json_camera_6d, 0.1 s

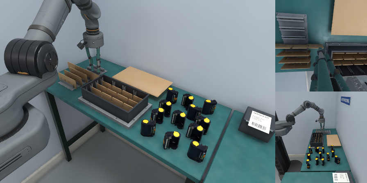R -231 -130 1032, -4 81 58, 99 -6 15, 28. Base. Camera 613, 4 -81 -58
{"arm": {"position": [-0.231, -0.130, 1.032], "rotation": [-0.158, -0.578, 0.800, 0.987, -0.060, 0.152], "gripper": 0.028}, "base": [0.000, 0.000, 0.000]}

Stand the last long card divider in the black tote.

{"arm": {"position": [-0.270, -0.147, 1.057], "rotation": [-0.028, -0.587, 0.809, 0.999, 0.012, 0.043], "gripper": 0.028}, "base": [0.000, 0.000, 0.000]}
